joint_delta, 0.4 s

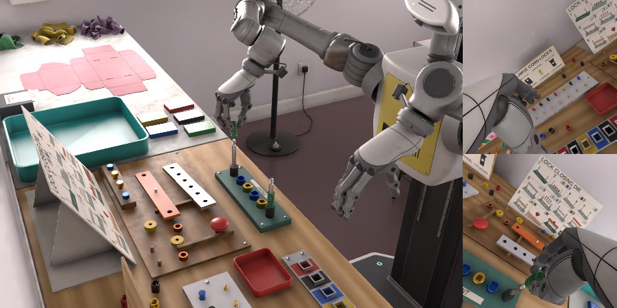R joints 88 83 -65 124 -102 77 -116, 518 -233 175, 0 0 -100, 100 0 0, 11, tips 16 35 134, 26 60 136, 7 64 135, -11 46 60. L joints 76 93 -38 134 90 -87 63, 518 319 296, 0 0 -100, -100 0 0, 104, tips 9 10 133, 25 -112 135, 7 -113 135, -11 -113 131. Torso joints 572. Base. Camera 1088 926 882, -37 -76 -53, -90 44 0

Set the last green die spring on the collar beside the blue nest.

R494504501516480491516489t500513496i498493498m500493497r500500500 B500500500
